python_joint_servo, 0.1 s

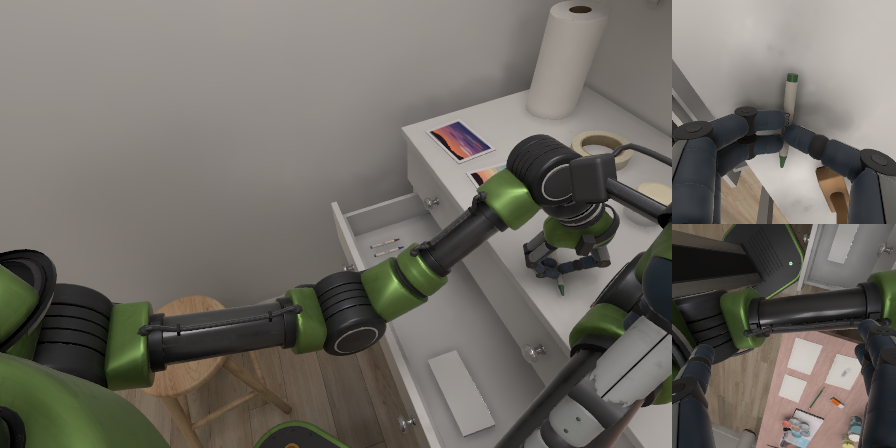R joints 23 78 119 -3 108 2, 255 -289 1091, -23 11 -97, 86 -44 -25, 126, tips 0 -75 146, 12 74 147, -12 74 147. L joints -44 61 67 18 -90 157, 568 -292 792, 0 0 -100, 30 -95 0, 0, tips 0 9 129, 12 -7 131, -12 -7 131. Torso joints 249. Camera 117 -207 1361, 53 42 -74, 48 -87 -15
right.servo_j([0.402, 1.370, 2.080, -0.054, 1.887, 0.031])
right.gripper.move(0.126)
right.move_thumb(0.000, -0.075, 0.146)
right.move_index(0.012, 0.074, 0.147)
right.move_middle(-0.012, 0.074, 0.147)
left.servo_j([-0.762, 1.058, 1.162, 0.316, -1.578, 2.748])
left.gripper.move(0.000)
left.move_thumb(0.000, 0.009, 0.129)
left.move_index(0.012, -0.007, 0.131)
left.move_middle(-0.012, -0.007, 0.131)
torso.move(0.249)

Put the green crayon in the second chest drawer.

left.servo_j([-0.763, 1.110, 1.149, 0.316, -1.615, 2.761])
left.move_thumb(0.000, 0.001, 0.124)
left.move_index(0.012, 0.000, 0.127)
left.move_middle(-0.012, 0.000, 0.127)
